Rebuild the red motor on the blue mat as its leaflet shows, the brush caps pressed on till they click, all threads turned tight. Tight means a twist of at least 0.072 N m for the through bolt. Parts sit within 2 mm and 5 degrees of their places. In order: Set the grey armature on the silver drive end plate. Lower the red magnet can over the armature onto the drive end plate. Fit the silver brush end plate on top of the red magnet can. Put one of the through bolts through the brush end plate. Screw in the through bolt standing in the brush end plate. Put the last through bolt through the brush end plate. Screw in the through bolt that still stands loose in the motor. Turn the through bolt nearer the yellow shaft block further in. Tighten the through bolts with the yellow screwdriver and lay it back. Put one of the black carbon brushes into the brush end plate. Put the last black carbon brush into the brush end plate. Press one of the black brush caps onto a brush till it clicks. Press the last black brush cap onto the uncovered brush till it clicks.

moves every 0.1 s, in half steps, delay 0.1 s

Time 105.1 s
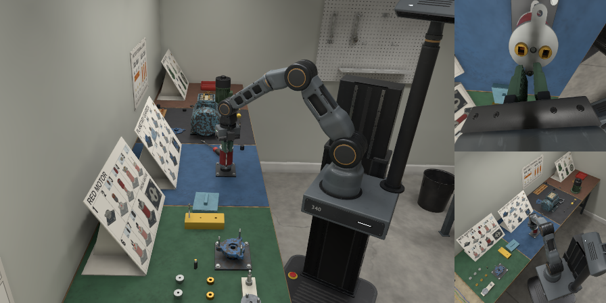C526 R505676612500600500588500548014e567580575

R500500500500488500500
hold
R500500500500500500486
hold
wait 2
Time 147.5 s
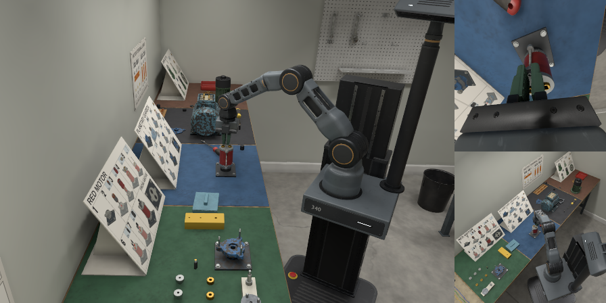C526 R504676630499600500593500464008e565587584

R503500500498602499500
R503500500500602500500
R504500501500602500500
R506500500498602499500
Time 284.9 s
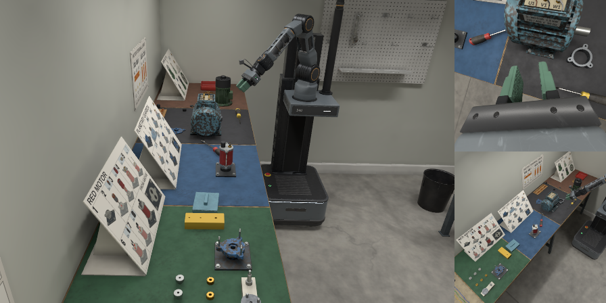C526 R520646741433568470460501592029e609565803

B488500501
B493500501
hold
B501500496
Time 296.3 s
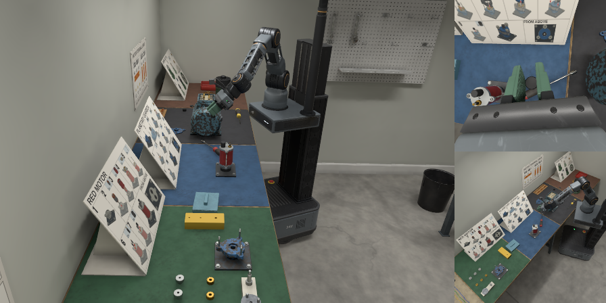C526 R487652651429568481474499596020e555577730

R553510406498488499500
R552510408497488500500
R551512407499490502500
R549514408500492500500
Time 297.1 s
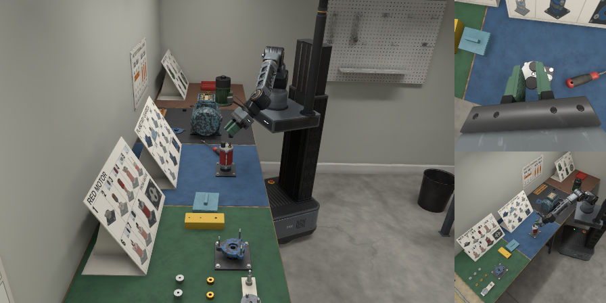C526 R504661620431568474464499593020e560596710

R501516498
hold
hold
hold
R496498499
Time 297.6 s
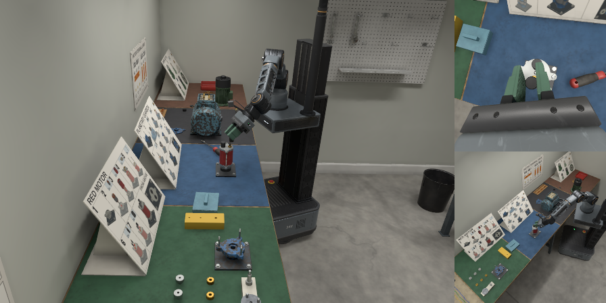C526 R504663620432568473463500593020e560597709

R491498498
R491504498
R496508499
R497504500
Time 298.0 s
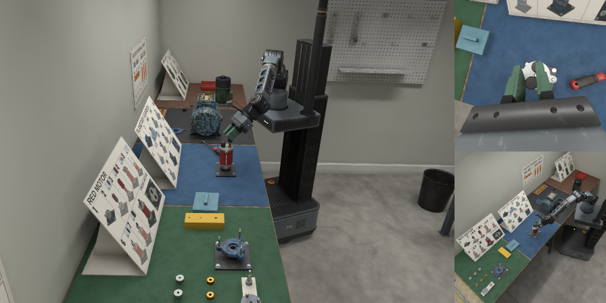C526 R503664619432568473463500593020e559598709

hold
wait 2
R500500500
R500504500
R500508500
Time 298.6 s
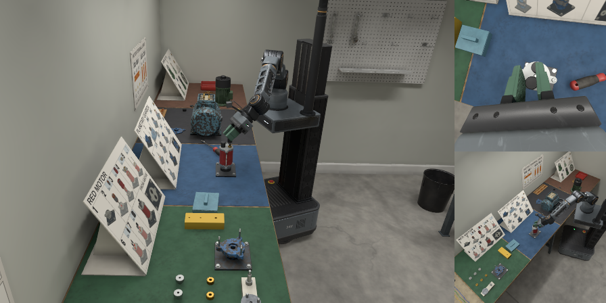C526 R503664619432568473463500593020e559598709

R500510500
R500510500
R500510500
R500512500
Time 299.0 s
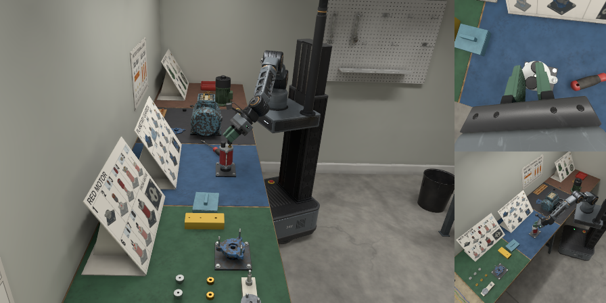C526 R503667619431568473463500593020e559599708

R500512500
R500510500
R500510500
R500510500
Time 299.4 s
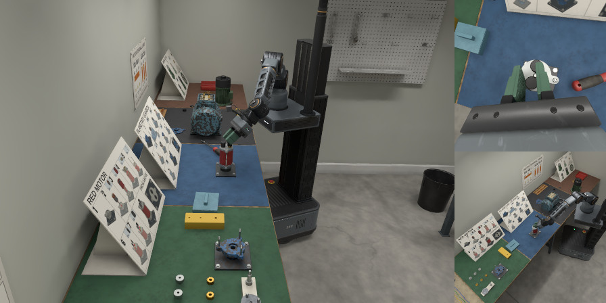C526 R503669619432568473463500593020e559600707

R500510500
R500510500
R500512500
R500518500
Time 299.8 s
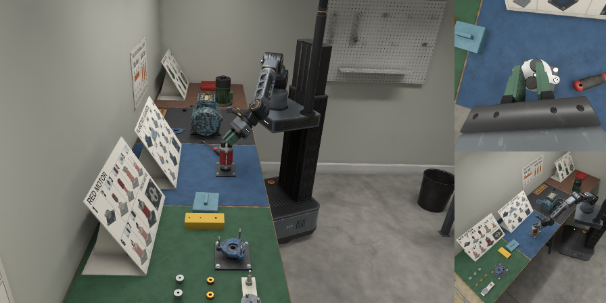C526 R503670619431567473463500593020e559601707

R500522500
R500526500
R498530499
R498534499
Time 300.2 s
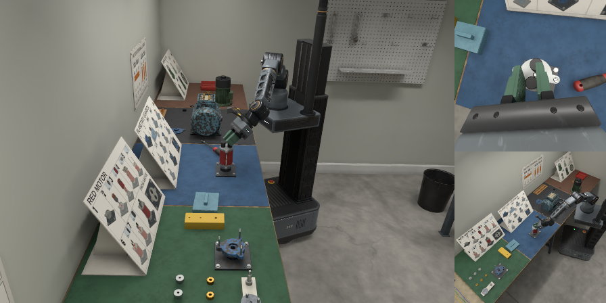C526 R503670619431567473463500593020e559601707

R498502499501500498500
hold
hold
hold
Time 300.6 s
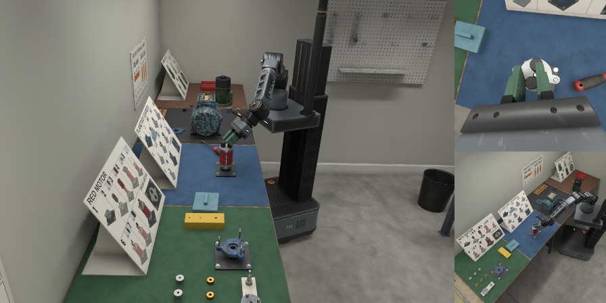C526 R503670619431567473463500593020e559601707

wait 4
R500500500
hold
R500498500
R500496500
hold
R500500500
hold
hold
hold
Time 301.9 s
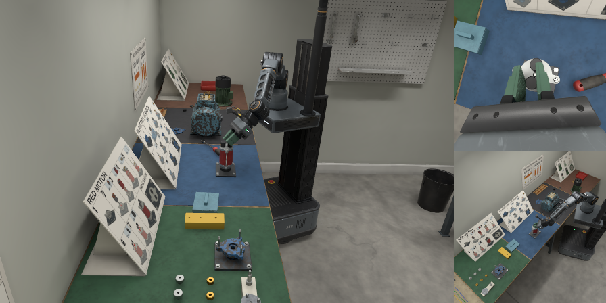C526 R503670619431567473463500593020e559600707

hold
hold
R500500500500500500512
hold
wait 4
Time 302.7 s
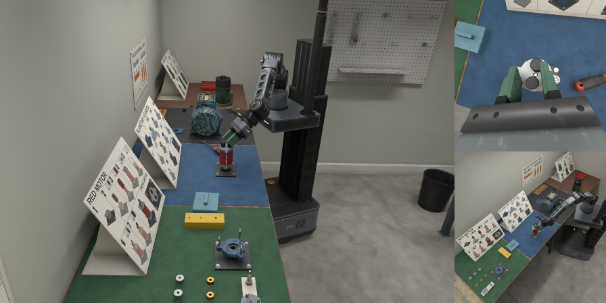C526 R503670619431567473463500593032e559600707

R505492504
R513480506501500498528
R525462511
R538448517
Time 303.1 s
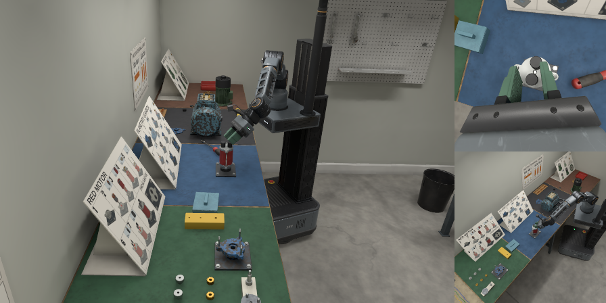C526 R507664621432568473463500593032e560597709

R552440523
R562438526
R559444524500500500500
R551452520
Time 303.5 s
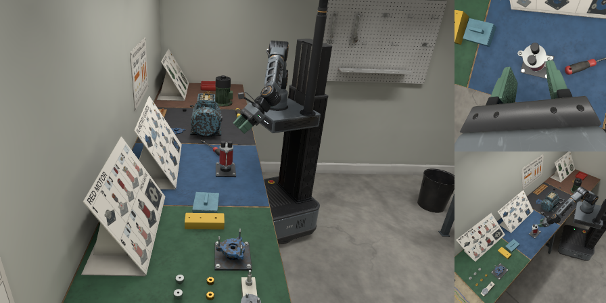C526 R520651626432568473463500593060e567585717

R537466515
R522478511
R509490505
hold
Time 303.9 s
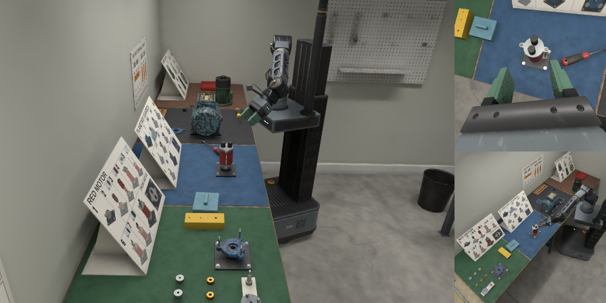C526 R524647628432568473463500593060e570581720

hold
hold
hold
hold
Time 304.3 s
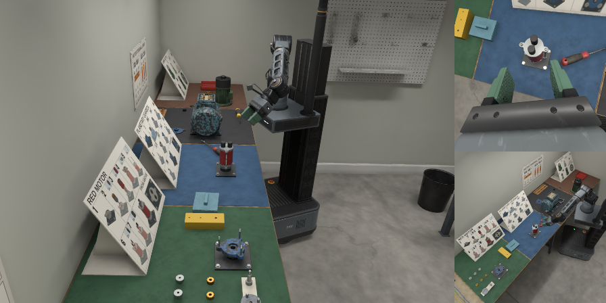C526 R524647628432568473463500593060e570582720

hold
hold
hold
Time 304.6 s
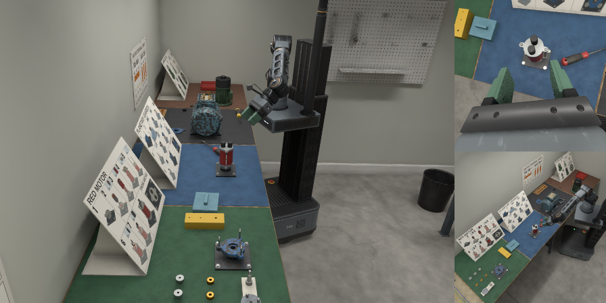C526 R524647628432568473463500593060e570582720

hold
hold
R500500500
done
